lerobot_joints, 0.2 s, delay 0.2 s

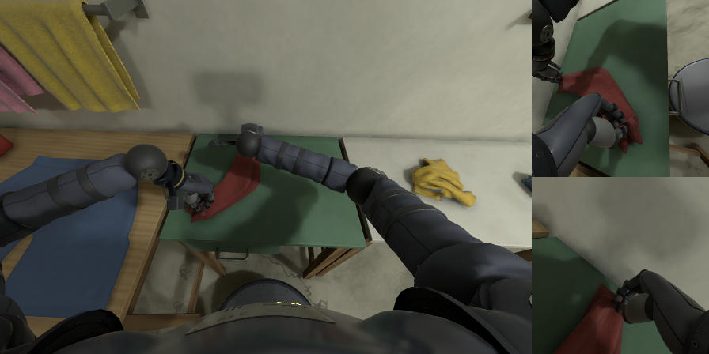R joints 58 9 -72 83 5 -76 71, 648 31 838, 31 -1 -95, 95 -1 31, 0, tips 16 46 122, 22 59 126, 4 52 124, -12 51 122, -27 52 110. L joints 57 57 -69 127 69 -75 8, 388 177 839, -17 26 -95, -50 81 31, 0, tips 16 -43 122, 21 -57 125, 4 -56 124, -12 -52 122, -28 -54 110. Torso joints 640. Base. Head -3 54. Camera 123 -4 1342, 59 -4 -81, -6 -100 0
{"right_j1.pos": 57.6, "right_j2.pos": 9.3, "right_j3.pos": -72.3, "right_j4.pos": 83.0, "right_j5.pos": 5.3, "right_j6.pos": -75.6, "right_j7.pos": 71.1, "right_grip.pos": 0, "right_thumb_x.pos": 15.8, "right_thumb_y.pos": 45.8, "right_thumb_z.pos": 122.0, "right_index_x.pos": 21.7, "right_index_y.pos": 58.7, "right_index_z.pos": 125.7, "right_middle_x.pos": 3.9, "right_middle_y.pos": 52.0, "right_middle_z.pos": 123.6, "right_ring_x.pos": -12.3, "right_ring_y.pos": 51.2, "right_ring_z.pos": 121.8, "right_little_x.pos": -27.3, "right_little_y.pos": 52.3, "right_little_z.pos": 109.6, "left_j1.pos": 56.6, "left_j2.pos": 57.5, "left_j3.pos": -68.7, "left_j4.pos": 127.1, "left_j5.pos": 69.5, "left_j6.pos": -75.4, "left_j7.pos": 7.9, "left_grip.pos": 0, "left_thumb_x.pos": 15.9, "left_thumb_y.pos": -43.0, "left_thumb_z.pos": 122.2, "left_index_x.pos": 21.4, "left_index_y.pos": -57.0, "left_index_z.pos": 125.2, "left_middle_x.pos": 4.0, "left_middle_y.pos": -56.4, "left_middle_z.pos": 124.1, "left_ring_x.pos": -12.4, "left_ring_y.pos": -52.0, "left_ring_z.pos": 121.7, "left_little_x.pos": -27.6, "left_little_y.pos": -54.1, "left_little_z.pos": 109.6, "t1.pos": 640.0, "forward.pos": 0.0, "left.pos": 0.0, "turn_left.pos": 0.0, "pan.pos": -3.4, "tilt.pos": 53.9}

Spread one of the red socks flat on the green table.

{"right_j1.pos": 57.1, "right_j2.pos": 7.3, "right_j3.pos": -72.7, "right_j4.pos": 77.0, "right_j5.pos": 4.9, "right_j6.pos": -71.4, "right_j7.pos": 71.3, "right_grip.pos": 0, "right_thumb_x.pos": 17.1, "right_thumb_y.pos": 55.3, "right_thumb_z.pos": 118.1, "right_index_x.pos": 20.7, "right_index_y.pos": 47.7, "right_index_z.pos": 121.7, "right_middle_x.pos": 4.0, "right_middle_y.pos": 51.5, "right_middle_z.pos": 123.4, "right_ring_x.pos": -12.3, "right_ring_y.pos": 51.1, "right_ring_z.pos": 121.8, "right_little_x.pos": -27.3, "right_little_y.pos": 53.4, "right_little_z.pos": 109.6, "left_j1.pos": 54.6, "left_j2.pos": 56.4, "left_j3.pos": -69.9, "left_j4.pos": 124.1, "left_j5.pos": 66.5, "left_j6.pos": -72.3, "left_j7.pos": 6.2, "left_grip.pos": 0, "left_thumb_x.pos": 17.1, "left_thumb_y.pos": -53.2, "left_thumb_z.pos": 118.1, "left_index_x.pos": 20.8, "left_index_y.pos": -48.4, "left_index_z.pos": 121.9, "left_middle_x.pos": 4.1, "left_middle_y.pos": -54.1, "left_middle_z.pos": 123.1, "left_ring_x.pos": -12.4, "left_ring_y.pos": -51.9, "left_ring_z.pos": 121.7, "left_little_x.pos": -27.6, "left_little_y.pos": -54.0, "left_little_z.pos": 109.7, "t1.pos": 640.7, "forward.pos": 0.0, "left.pos": 0.0, "turn_left.pos": 0.0, "pan.pos": -3.3, "tilt.pos": 53.8}
